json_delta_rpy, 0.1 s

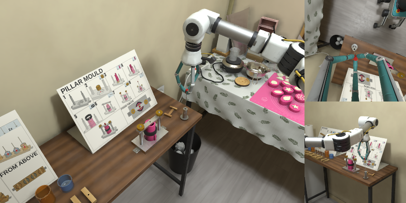R 496 -559 176, 1 0 -100, 44 90 0, 9, tips 0 -9 199, 10 6 199, -10 6 199. Base. Camera 279 223 798, 34 -68 -65, -90 -45 0

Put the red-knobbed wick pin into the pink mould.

{"arm": {"position": {"x": 8.2, "y": 17.7, "z": 10.2}, "rotation": {"roll": 0.0, "pitch": 0.1, "yaw": 6.7}, "grip": 0.00}}
